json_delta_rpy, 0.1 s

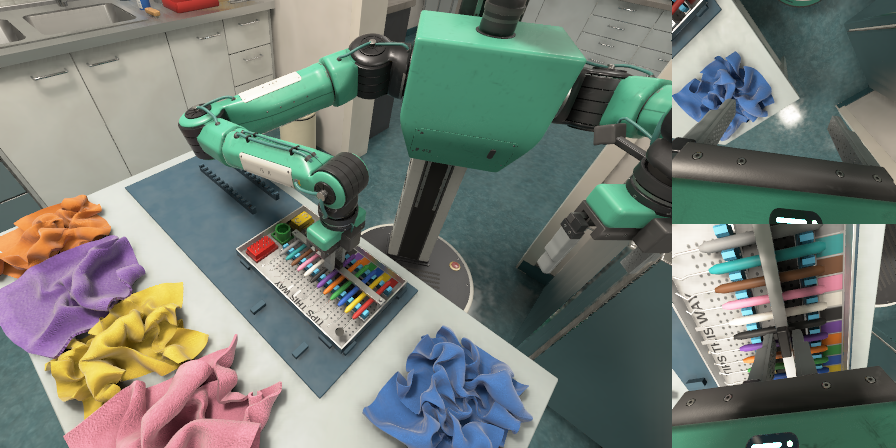R 478 -232 52, 0 1 -100, -86 51 0, 20. L 540 128 251, 0 0 -100, -25 97 1, 110. Base. Camera 883 -165 598, -67 -12 -73, -22 97 5

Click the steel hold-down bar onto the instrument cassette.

{"right": {"position": {"x": -0.1, "y": -0.1, "z": 10.0}}}
